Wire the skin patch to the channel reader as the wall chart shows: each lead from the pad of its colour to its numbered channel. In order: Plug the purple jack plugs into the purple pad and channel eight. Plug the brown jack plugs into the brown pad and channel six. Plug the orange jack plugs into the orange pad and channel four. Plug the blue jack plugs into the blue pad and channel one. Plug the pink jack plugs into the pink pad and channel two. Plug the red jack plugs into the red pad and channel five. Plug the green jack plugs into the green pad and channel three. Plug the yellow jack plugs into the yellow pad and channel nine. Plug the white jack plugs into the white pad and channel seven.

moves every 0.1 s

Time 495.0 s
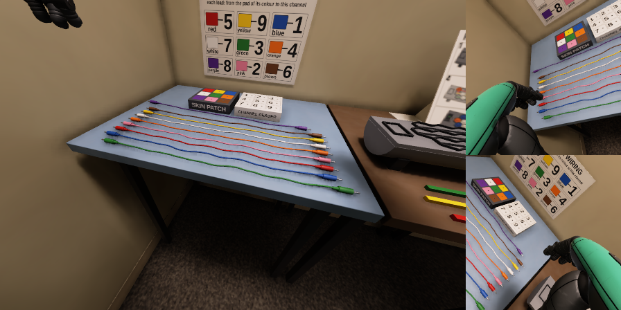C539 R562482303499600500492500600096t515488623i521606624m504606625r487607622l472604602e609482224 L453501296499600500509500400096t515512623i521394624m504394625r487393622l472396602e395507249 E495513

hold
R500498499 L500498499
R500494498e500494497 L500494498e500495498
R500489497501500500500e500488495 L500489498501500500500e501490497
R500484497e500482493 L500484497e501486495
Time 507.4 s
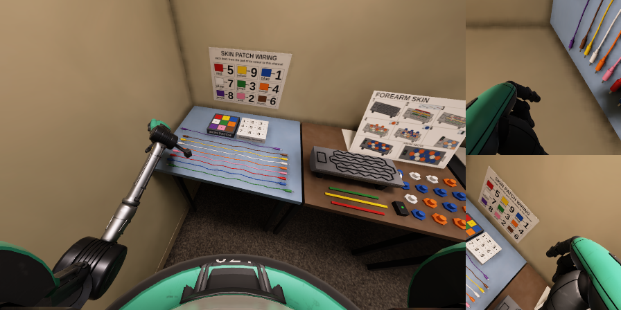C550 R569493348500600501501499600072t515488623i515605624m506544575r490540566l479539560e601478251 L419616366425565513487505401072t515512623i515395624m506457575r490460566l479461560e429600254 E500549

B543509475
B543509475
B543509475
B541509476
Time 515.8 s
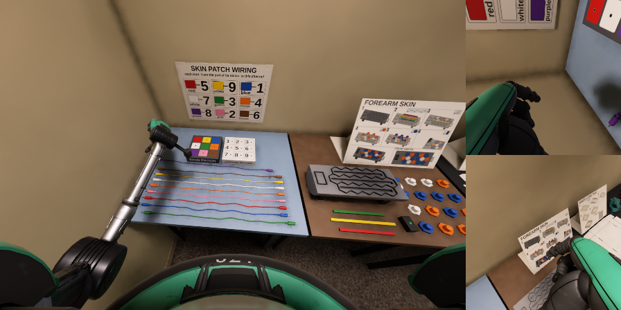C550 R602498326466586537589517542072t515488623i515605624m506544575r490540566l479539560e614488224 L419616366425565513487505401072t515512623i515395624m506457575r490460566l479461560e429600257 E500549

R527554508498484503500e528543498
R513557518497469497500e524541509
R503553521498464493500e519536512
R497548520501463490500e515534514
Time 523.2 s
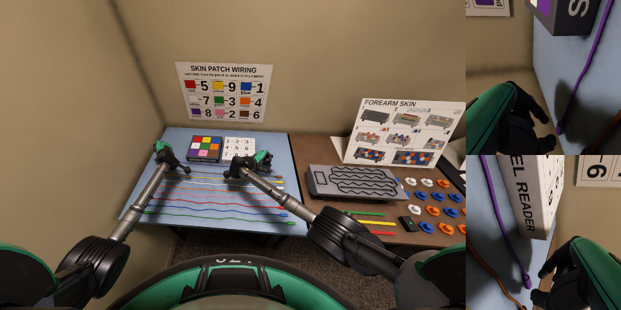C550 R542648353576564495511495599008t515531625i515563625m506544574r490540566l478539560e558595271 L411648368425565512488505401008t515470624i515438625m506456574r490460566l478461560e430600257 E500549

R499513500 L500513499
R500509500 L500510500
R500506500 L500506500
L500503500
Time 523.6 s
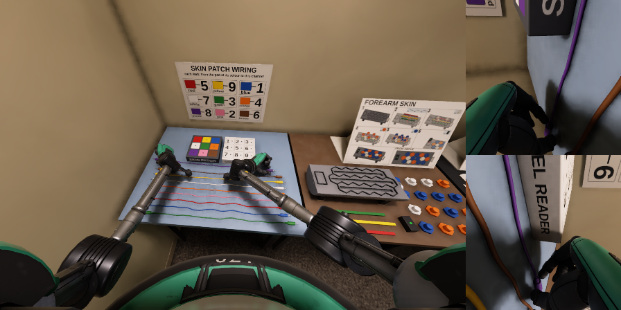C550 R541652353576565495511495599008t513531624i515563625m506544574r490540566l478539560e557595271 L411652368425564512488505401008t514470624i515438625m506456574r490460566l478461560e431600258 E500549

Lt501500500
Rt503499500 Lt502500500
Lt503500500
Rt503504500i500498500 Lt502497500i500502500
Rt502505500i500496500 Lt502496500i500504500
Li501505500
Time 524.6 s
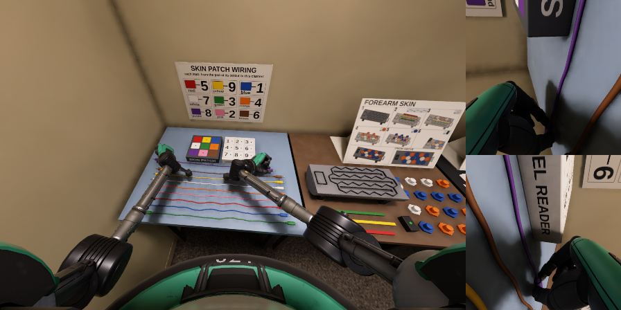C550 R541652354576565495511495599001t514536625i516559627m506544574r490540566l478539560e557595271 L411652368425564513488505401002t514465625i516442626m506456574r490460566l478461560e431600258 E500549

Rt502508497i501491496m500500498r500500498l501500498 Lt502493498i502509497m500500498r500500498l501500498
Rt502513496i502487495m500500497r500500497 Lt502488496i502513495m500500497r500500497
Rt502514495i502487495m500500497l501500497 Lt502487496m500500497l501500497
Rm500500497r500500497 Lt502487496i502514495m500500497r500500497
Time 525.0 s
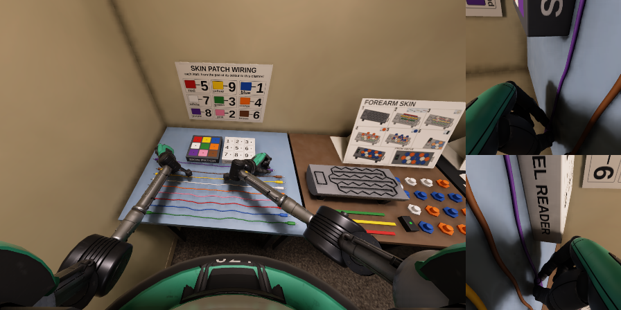C550 R541652353576565495511495599000t514537624i516558626m506544572r490540563l479539557e557595271 L411652368425564513488505401000t514464624i516443626m506456572r490460564l479461557e431600258 E500549

Rt503512496m500500497r500500497l501500497 Lm500500497r500500497l501500497
Rm500500497 L500502500m500500497r500500497
Rm500500497r500500497l500500498 Lm500500497r500500497l500500498
R500501500i502486495m500500497l500500498 L500500500m500500497r500499497l500500498
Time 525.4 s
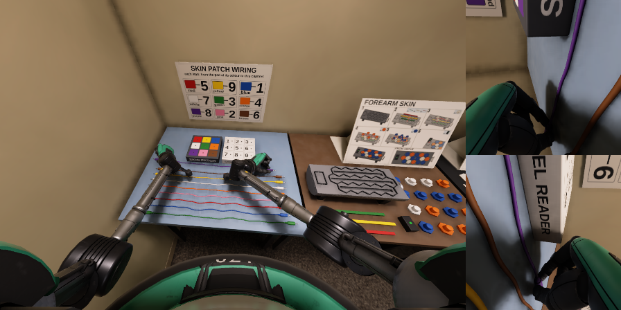C550 R541652354576565495511495599000t514537624i516558625m506544569r490540561l479539555e557595271 L411652369425564513488505401000t514464624i516443626m506456569r490460561l479461555e431600258 E500549

R498493501500501501500e503497503 L503493500500500499500
R495483502501501504500m500500497r500501498l500501498 L506482501500499497500m500500497r500499498l500499498
R493472505504503511500t502510497i502489497m500500497r500501498 L511471502502497489500t502491498i502509497m500500497r500499498
R492467506507505518500t501506498i501493498 L515466503503494481500t501495498i501506498l500499499
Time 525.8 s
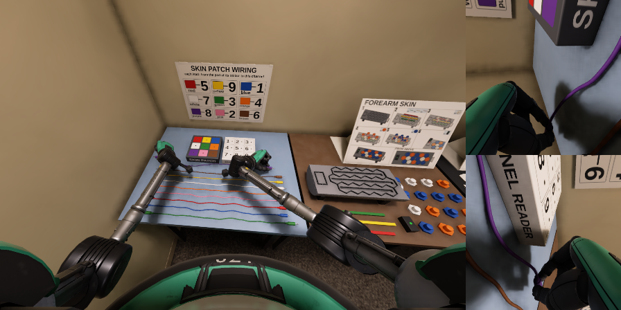C550 R539646354571570495513493599000t514537624i516558626m507544565r490541558l479540552e559595271 L414646369429570512490507401000t514465624i516443626m506456565r490459557l479460552e431601256 E500549

R490465507510507524500t501505498i501494498r500502499l500501500 L517465504505492475500r499499500l500499500e502500502
R488467508511508527500m500500501r499502500 L518466505505491471500t501492498i501507498m500500501e495497505
R488470509511508528500t501508498i501493498 L519470504505491469500t501491497i501508497m500499500e497497505
R487473509511508528500t501507498i501495498r500500501e514499498 L519473504506490468500t502489497i502510497r500499499e498497504
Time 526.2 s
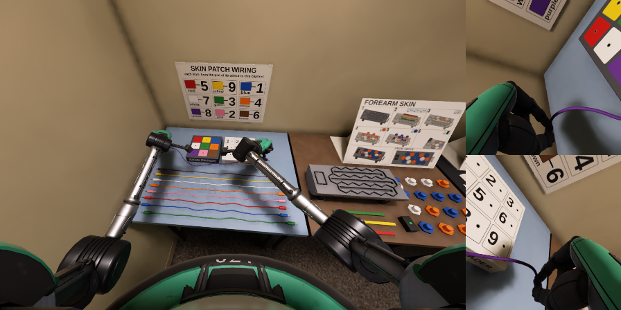C550 R533634358540592501528487595001t514535624i516558625m507544565r490542557l478541552e563596268 L422633370460591511507515401001t514465624i516443626m506456564r490458557l478459552e430600258 E500549

R486477509512508529500m500500501l501500501e516497500 L520477503506490468500t501491498i501509497m500499499l500499499e498498503
R486481509512508529500i501493498e515499498 L520480503505491469500t501493498i501507497e501500502
R485485508511508529500i501494498e508504492 L520485503505491469500t501494499i500506498m500501501r500500501l501500500e499501499
R485489507511508529500e502508486 L521489502505490468500i501506498l501501501e500502496
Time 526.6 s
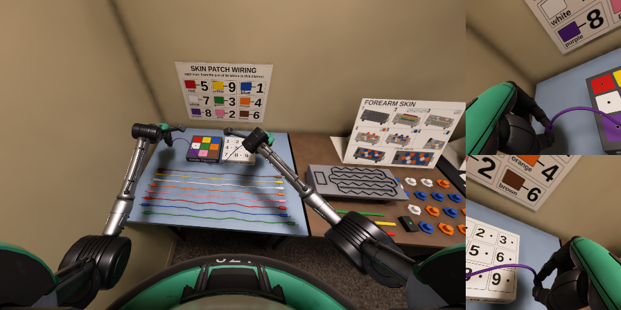C550 R526625362499599515544487589000t514536624i516558626m507544565r490542558l479541553e569596267 L433625372503599516528515405001t514465624i516443625m507455564r490457557l478458551e430600259 E500549

R484494507511508529500e499510481 L520494501506490468500t501493498i501507498e498502492
R484498507512508529500i501493498 L520498501506490469500t501494498i501506498m500500501e497503489
R485504506512508528500e501508482 L520505500505491471500t501493498i501507498l500500501e499504487
R485511506510507526500t501508498i501492498e504506486 L521511500505492473500t501494498e501505487
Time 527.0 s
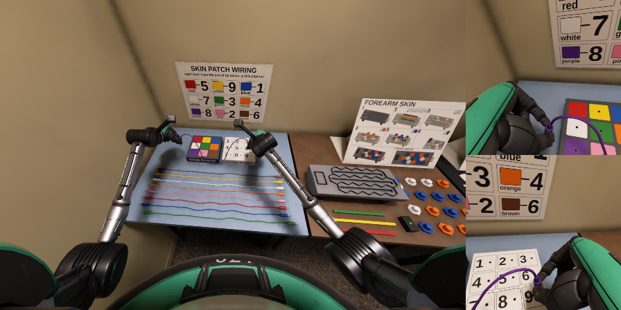C550 R518624366462587533559495581000t514536624i516558625m507544565r490542558l479541553e569600259 L443624373542586527546506411001t514465624i516443626m507456565r490458558l478459553e430601255 E500549

R484520506507504518500t501509497i501490497m500500499r500500499l500500499e498504491 L522519500504495481500t501493498e502504490
R485525506504502509500t501511497i501489497m500500498e495501499 L521524501502497490500t501494498r500501501e504503494
R489523504502501504500t501512496i502488496r499501498l500501498e499498504 L514523501e501501498
R496517503t501513496i502487495e502498504 L506517500e499500499
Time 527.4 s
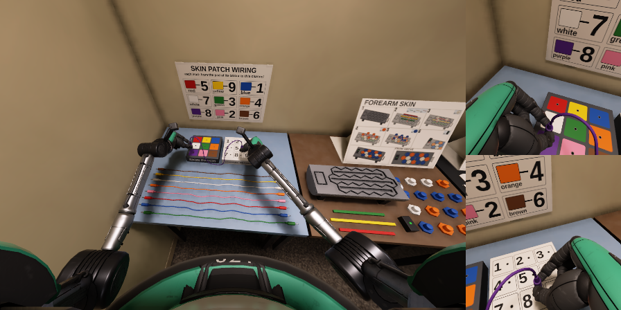C550 R511632368449576540562501578000t514536624i516557626m507544564r490542557l478541552e568601258 L452632373556576533551499414001t514465624i516443626m507456565r490458559l478459553e431602252 E500549

R499509501t502511497i502489496m500501499e501499502 L501509500i501506498
Rt502507498i501494498
Rt502506498i501495498m500500501r500500501l500499501
hold
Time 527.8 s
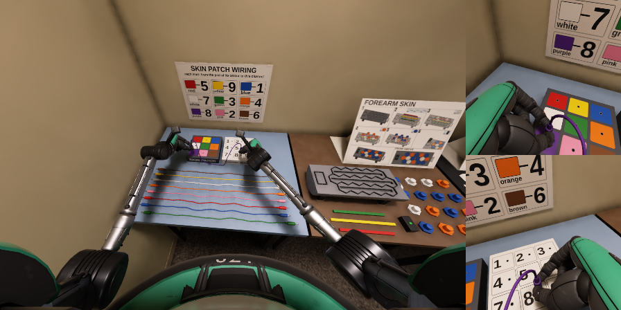C550 R511635369449576540562501578001t514536624i516558626m507545563r490543556l478542551e568600259 L452635373556576533551500414001t514465624i516443626m507456565r490458559l478459553e430602252 E500549

Rt501506498m500499502r500499502l501499502
hold
R501500500t501508498i501492498 Lt501492498i501508498
R501502500499500499500t501510497i501491497m500500499r500500499l500500499 L500501500498500500500t502490497i502510497m500500499r500499499l500500499
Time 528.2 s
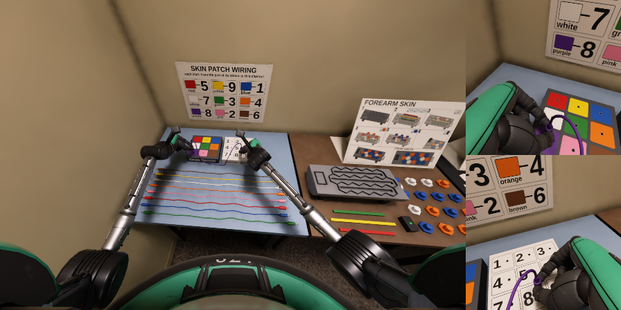C550 R511635369449576540562500578000t514536624i516558626m507544565r490542558l479541553e568600259 L452635373556576533551500414001t514465624i516443626m507456565r490458559l478459553e430602252 E500549

R501505500498501499500i501490497r500501498 L500503501496500499500m500500498r500499498
R500505500498501500500m500501498l500501498 L500504501t502490497l500499498
R500505500 L499506500r500499498
R500505500t502510497 L499505500m500499499
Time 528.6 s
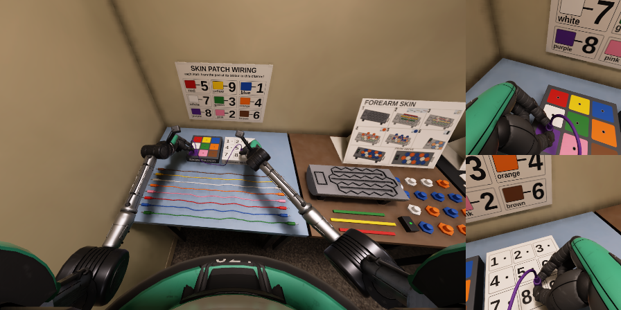C550 R511637369450577539563502578000t514536624i516558626m507545563r490543556l478542551e568600259 L452637373556577530551496414000t514465624i517443626m507456564r490457556l478458551e430602253 E500549

R500504500 L500504500
R501503500 L500503500
R501504500 L500504499
R501505500 L500504499
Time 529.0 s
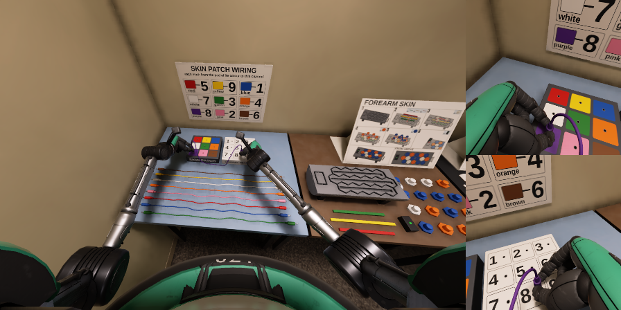C550 R511638369450577539563502578000t514536624i516557626m507545563r490543556l478542551e567600259 L452638374556577530551497414001t515465624i517443626m507455563r490457556l478458551e430602253 E500549

R500505500t501511496i502489496r500500499 L500505500t501488497i501512496
R500505500t501514495i502487495 L500506500t501486496i501514495
R500505500t502516495i503485494 L500506500t502484495i502516494
Rt502518494i503483493 Lt502482493i503518492
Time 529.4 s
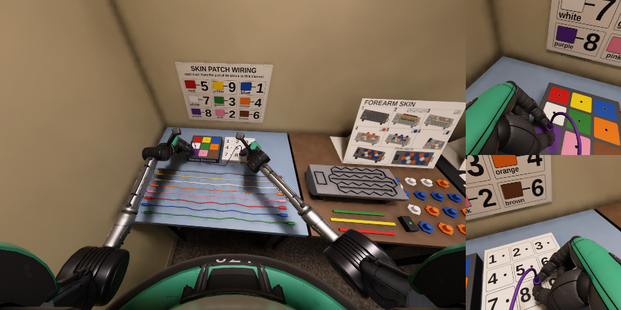C550 R511640369449577539563502578000t515536624i516557625m507545563r490543556l478542551e567601259 L451639374556577530551497414000t515464624i516444626m507455563r490457556l478458551e431602254 E500549

R500504500t502520492i503481492 Lt502480492i504520491
Rt502521492i503480492 L501504500t502478492i504521491
R500503500
Lt502479492
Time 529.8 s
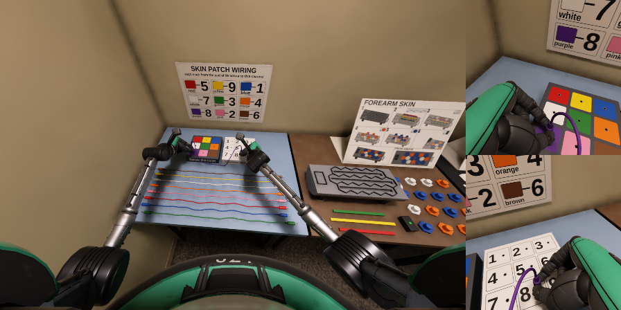C550 R511640369449577539563502578000t515537624i516557625m507545563r490543556l478542551e567601259 L452639374556577531551497414000t515464624i516444626m507455563r490457556l478458551e431602254 E500549

Ri504479491 Lt502478491
R500504500t502522491i504479490 L500504499i504522490
R500506500 L500506499
R500508500 L500508499
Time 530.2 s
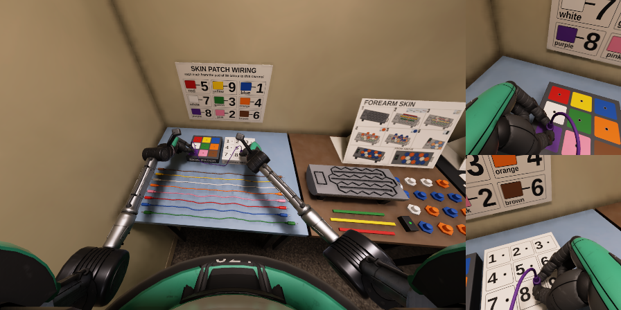C550 R511640369449577540563502578000t515537624i516556625m507545563r490543556l478542551e567601259 L451639374556577531551497414000t515463624i517444626m507455563r490457556l478458551e431602253 E500549

R500510500i504479491 L500510499
R501511500 L500511500
R501512500 L500513500
R500511500e502499501 L500511500
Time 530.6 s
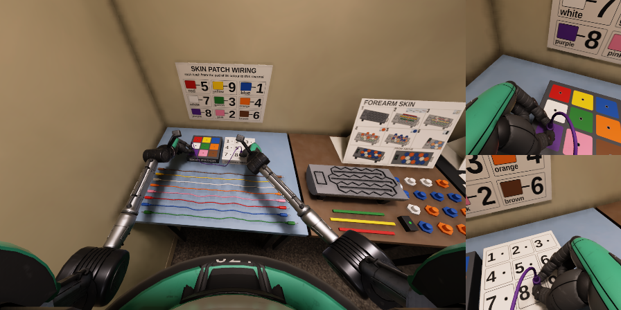C550 R511641369449576540563501578000t515537624i516557625m507545563r490543556l478542551e567601259 L451641374557576531551497414000t515464624i518444626m507455563r490457556l478458551e431602254 E500549

Re505498503 L500510499
R501510500
hold
Rt500521492
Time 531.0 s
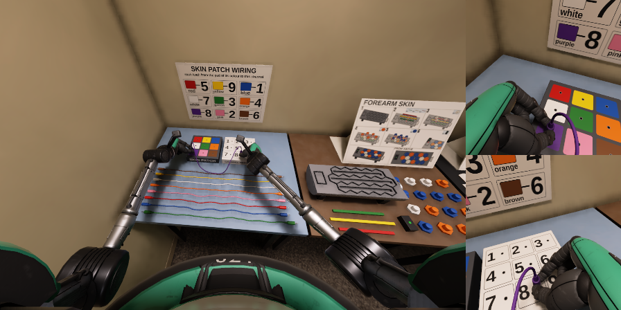C550 R511641369449576540563501578000t516537624i516556625m507545563r490543556l478542551e568600261 L451641374557576531551497414000t516464624i518444626m507455563r490457556l478458551e430602254 E500549

L501510500
Rt499519493i503481492 Lt501480492i502520491
R500507500t499509497i501491497 L501507500t500491497i500509497
R500504500t500499500i500501500 L501504500t500501500i499500500
R500502500 L501502500i499499500
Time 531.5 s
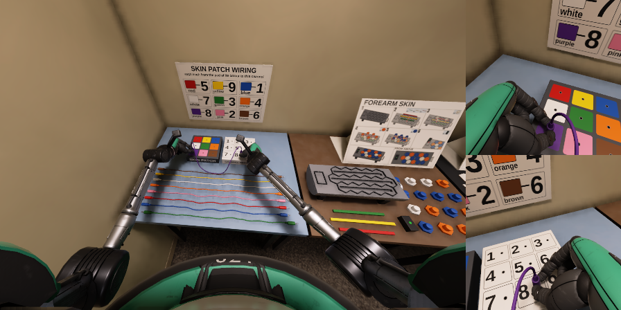C550 R511642369450577539563502578001t516536624i516558625m507545563r490543556l478542551e568600260 L451641373556577531551497414002t516465624i517442626m507455563r490457556l478458551e431602253 E500549

R500499500t500498500i500501500 L500500500t500502500i500499500
R501496499t500498500i500502500 L499497499t500502500i500498500
R502496498t500497500i499503500 L497496498t500503500i500497500
R504491496m500500501r500500501 L495491497t500503500
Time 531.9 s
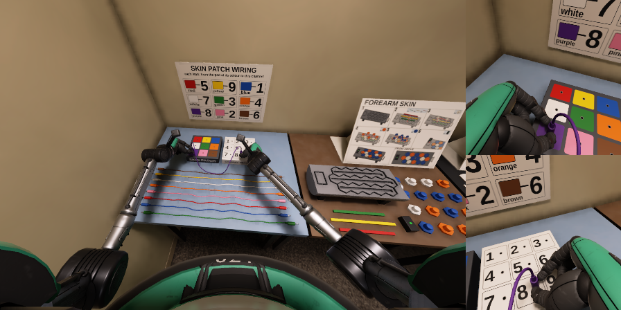C550 R512640368450577539563502578005t515533624i516560625m507545563r490543556l478542551e569600259 L450640372556577530551496414006t516468624i517440626m507455563r490457556l478458551e430602252 E500549

R506484495t500498500i500503500m500501503r500497503l500499501 L493484496t500502500i499497499m500501504r500501502l500501501
R511475493498498495500i500502500m500499506r500498506l501498505 L490476495499502506500m500501506r500500504l501502505
R515469490495496487500t500499500m500497506r500499504l500499504e519492507 L487471493497505514500m500500506r500501504l500501503
R517469488493493479500m499499506r500500503l500500504 L486471492496507522500i499499500m500499504r500503504l501501505
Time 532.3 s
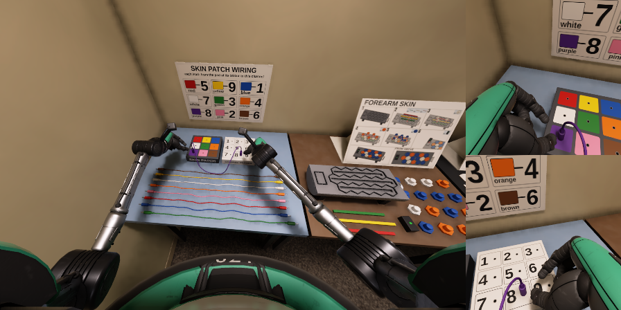C550 R517630364458584534560497580007t515532624i516563625m507543569r490541561l478540555e574599259 L445630370547585526547501412008t516469624i516437625m507455569r490458560l478460555e426601252 E500549

R518475487490491474500m499500505r500500502l500499504 L485475491495509528500m500500502r500503504l501501504
R520482486489491471500m500500502r500500502l501499504 L483481489494509531500m499500502r500502504
R521487485488491469500m500500502r500500502 L482487488493509531500m499500502r500500502l500500502
R523494485488490468500r500500502 L481494487493510531500m500500502r500500502l500500501
